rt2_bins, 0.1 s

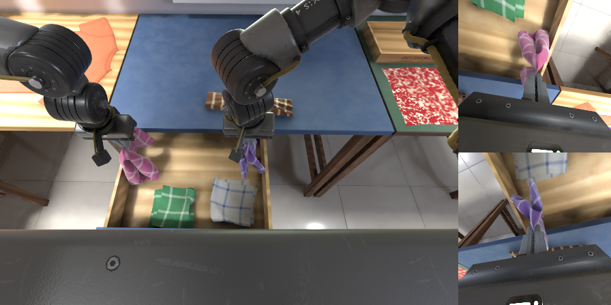R 426 -54 842, 19 -10 -98, 10 99 -8, 3. L 419 278 845, 19 7 -98, 0 100 7, 2. Base. Head 0 62. Camera 115 -1 1357, 47 0 -88, 0 -100 0

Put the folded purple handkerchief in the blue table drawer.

0 130 130 125 126 128 127 241 128 128 128 128 128 128 248 128 128 128 128 128
